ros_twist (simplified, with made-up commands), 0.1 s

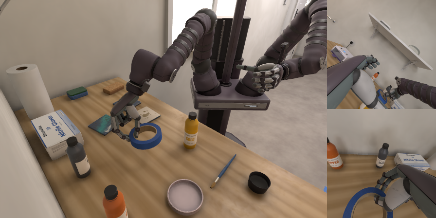R 662 -511 992, 26 22 -94, 24 -96 -16, 9, tips 16 29 139, 25 52 141, 5 54 140, -9 34 60, -22 34 54. L 529 -126 1177, -1 -100 -2, -98 1 -19, 114, tips 15 38 129, 21 -123 132, 4 -123 132, -13 -124 127, -30 -125 109. Camera 1143 -385 1427, -83 -2 -56, -3 100 0

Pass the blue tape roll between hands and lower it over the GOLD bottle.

right_twist: {linear: {x: -0.044, y: 0.067, z: 0.106}, angular: {x: -0.05, y: -0.03, z: 0.74}}
right_gripper: {position: 0.000}
right_thumb: {thumb_x: 0.000, thumb_y: 0.000, thumb_z: 0.000}
right_index: {index_x: 0.000, index_y: 0.000, index_z: 0.000}
right_middle: {middle_x: 0.000, middle_y: 0.000, middle_z: 0.000}
right_ring: {ring_x: 0.000, ring_y: 0.011, ring_z: -0.010}
right_little: {little_x: -0.005, little_y: 0.005, little_z: -0.010}
left_twist: {linear: {x: 0.001, y: -0.218, z: -0.033}, angular: {x: 0.57, y: 0.19, z: 0.05}}
left_gripper: {position: 0.114}
left_thumb: {thumb_x: 0.000, thumb_y: 0.000, thumb_z: 0.000}
left_index: {index_x: 0.000, index_y: 0.000, index_z: 0.000}
left_middle: {middle_x: 0.000, middle_y: 0.000, middle_z: 0.000}
left_ring: {ring_x: 0.000, ring_y: 0.000, ring_z: 0.000}
left_little: {little_x: 0.000, little_y: 0.000, little_z: 0.000}
